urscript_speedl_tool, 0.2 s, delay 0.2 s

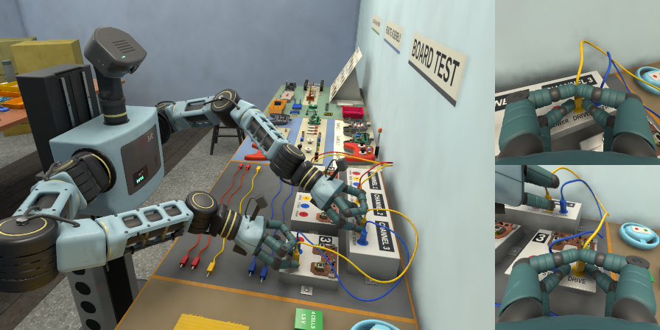R 95 479 587, 92 39 -9, -6 -9 -99, 0, tips 19 -4 109, 19 8 109, -19 19 131, -19 -18 131. L 256 447 650, 75 43 -51, -55 -3 -84, 0, tips 19 4 109, 19 -8 109, -19 -10 127, -19 13 130. Base. Camera 539, -1 43 90, 100 1 0

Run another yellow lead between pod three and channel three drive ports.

speedl(in_tool([0.000, 0.000, 0.000, 0.00, 0.00, 0.00]), a=5) # right
rq_move(255) # right
set_thumb([0.000, 0.000, 0.000]) # right
set_index([0.000, 0.000, 0.000]) # right
set_middle([0.000, 0.000, 0.000]) # right
set_ring([0.000, 0.000, 0.000]) # right
speedl(in_tool([0.000, 0.000, 0.000, 0.00, 0.00, 0.00]), a=5) # left
rq_move(255) # left
set_thumb([0.000, 0.000, 0.000]) # left
set_index([0.000, 0.000, 0.000]) # left
set_middle([0.000, -0.007, 0.000]) # left
set_ring([0.000, 0.009, -0.002]) # left
set_base([0.000, 0.000, 0.00])
